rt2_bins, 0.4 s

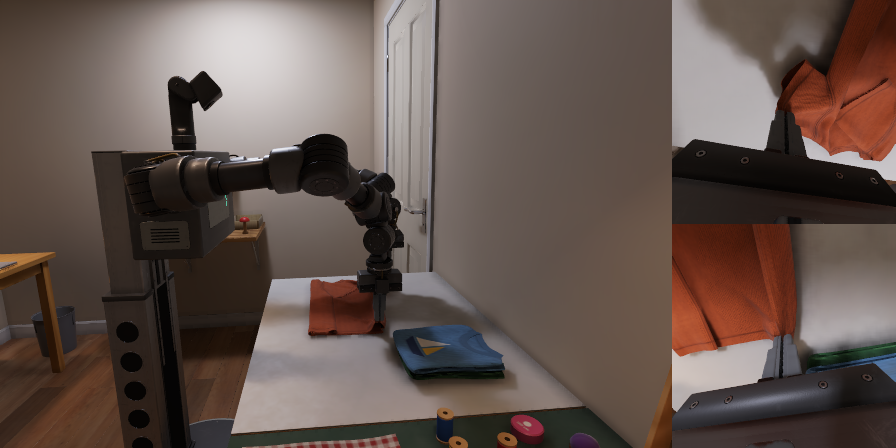R 577 -172 50, 0 0 -100, 100 4 0, 2. L 651 145 83, 0 0 -100, -100 -4 0, 2. Base. Camera 435 -1090 468, 3 98 -18, 100 -4 -2

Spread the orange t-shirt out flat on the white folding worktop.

0 127 128 129 128 124 128 255 126 128 131 128 126 128 243 128 128 128
